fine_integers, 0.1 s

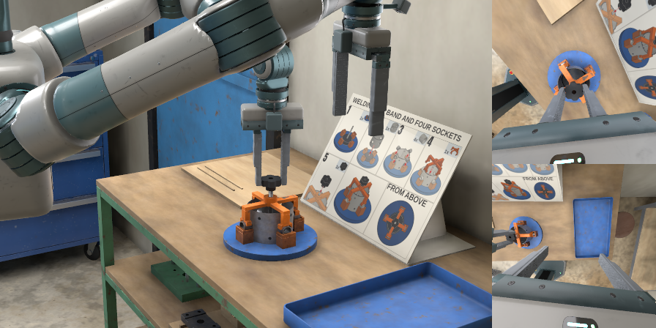R 642 -319 363, 0 0 -100, 0 -100 0, 128. L 604 -10 149, 0 0 -100, 97 -25 0, 44. Camera -34 -1571 751, 33 89 -32, 94 -35 0
64162,-31923,36252,-31398,1,32,12800,60424,-1050,14880,-24863,-19170,7,4375

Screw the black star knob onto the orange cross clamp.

64170,-31934,36245,-31396,7,31,12800,60445,-1044,14078,-24866,-19166,3,3385
